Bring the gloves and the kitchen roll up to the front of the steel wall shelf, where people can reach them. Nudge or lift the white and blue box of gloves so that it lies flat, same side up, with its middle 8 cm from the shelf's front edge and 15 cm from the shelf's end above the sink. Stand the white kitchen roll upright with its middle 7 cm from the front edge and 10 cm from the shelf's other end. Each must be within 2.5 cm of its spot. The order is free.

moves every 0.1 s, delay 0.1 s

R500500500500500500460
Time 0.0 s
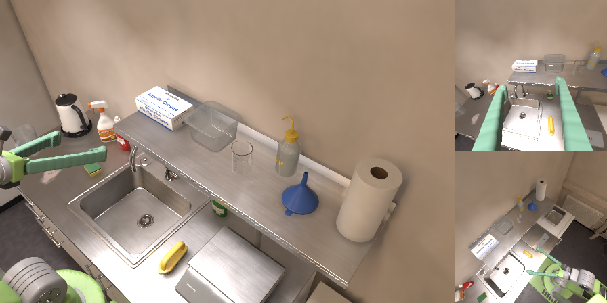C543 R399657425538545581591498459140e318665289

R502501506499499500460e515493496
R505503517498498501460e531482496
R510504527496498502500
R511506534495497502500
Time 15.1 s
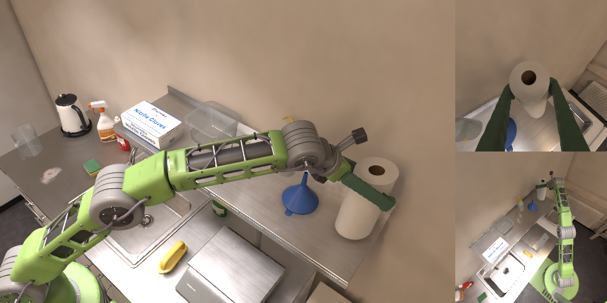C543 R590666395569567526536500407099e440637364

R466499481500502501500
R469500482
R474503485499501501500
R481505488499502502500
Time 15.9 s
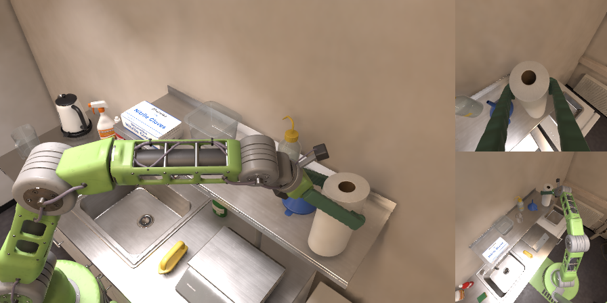C543 R570668383570568523531500405098e416619359

hold
R500504501
R500508501
R500508501
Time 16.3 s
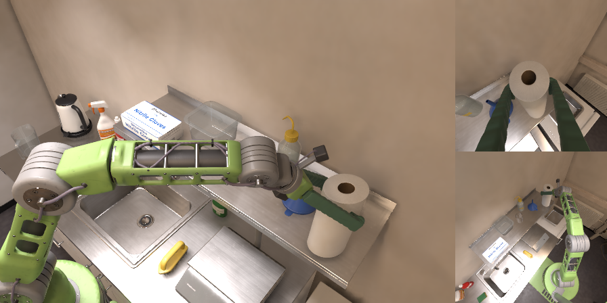C543 R570670383570568523531500405098e416619359

R500505500
hold
R500502500
R500502500500500500500
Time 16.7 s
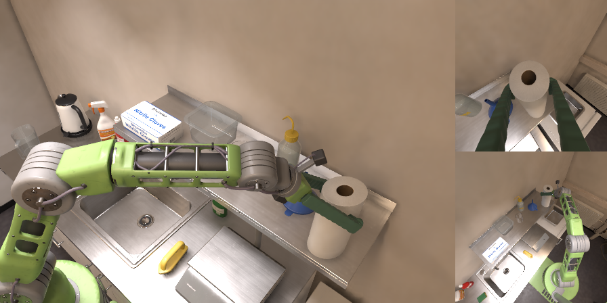C543 R570671383570568523531500405098e416619359

hold
hold
R500500500
hold
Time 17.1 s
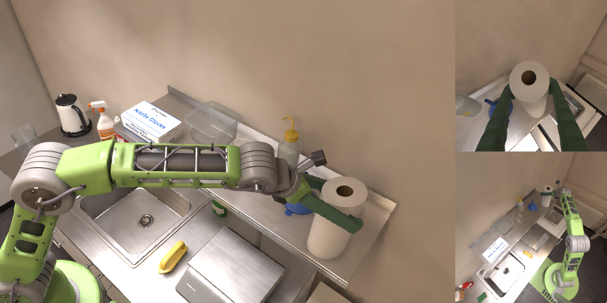C543 R570671383570568523531500405099e416618359

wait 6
R500500500500500500540
R500500500500500500540
R500500500500500500540
R500500500500500500540
R500500500500500500540
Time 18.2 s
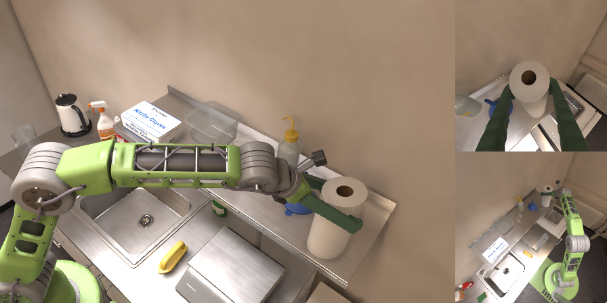C543 R570671383570568523531500405104e416618359

R500500500500500500536
hold
hold
hold
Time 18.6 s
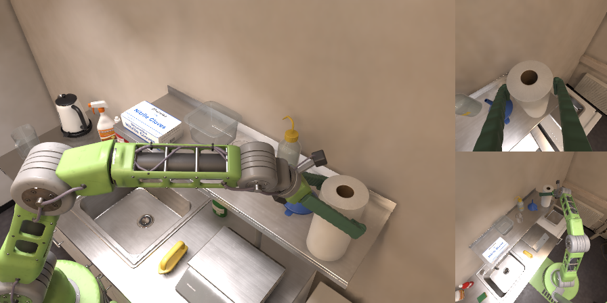C543 R570671383570568523531500405134e416618359

hold
hold
hold
R491495498499500501500
R482489495498500503500
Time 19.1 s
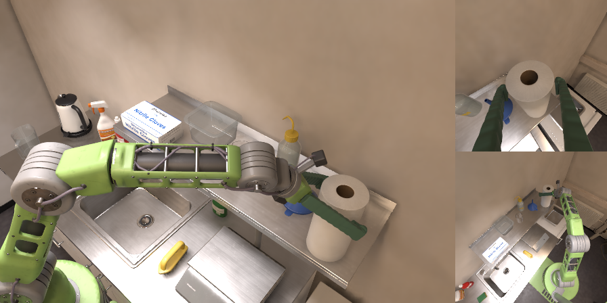C543 R569671383570568523531500405140e416618359

R473483492498500505500
R469480490499500506500
R466477488498500506500
R462475487497500507500
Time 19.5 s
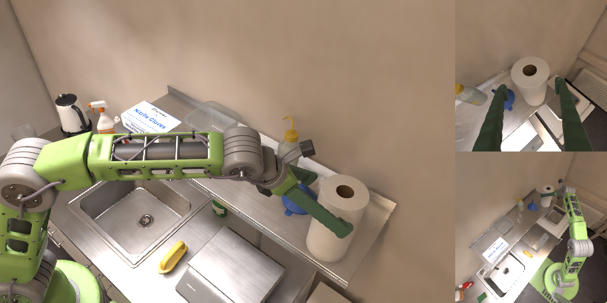C543 R555662379564573521531500405140e406614358

R462475488498500507500
R467478489498500507500
R474483491498500506500
R480487493499500505500
